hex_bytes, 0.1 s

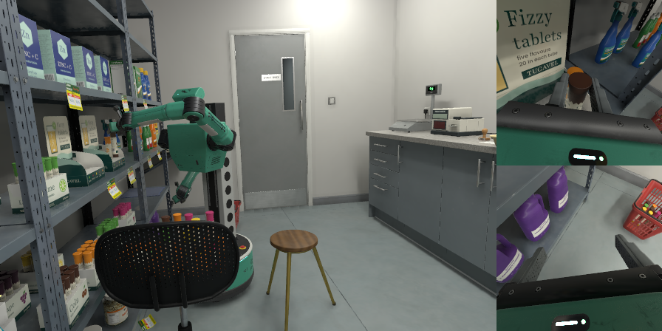R -556 638 2294, -34 57 75, 77 -29 57, 110. L -754 71 1755, -71 27 65, 67 0 74, 33. Base. Camera 1170, -1 17 99, 100 5 0

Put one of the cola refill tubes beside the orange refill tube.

800800800800800800000814793863800800800BE7800800800
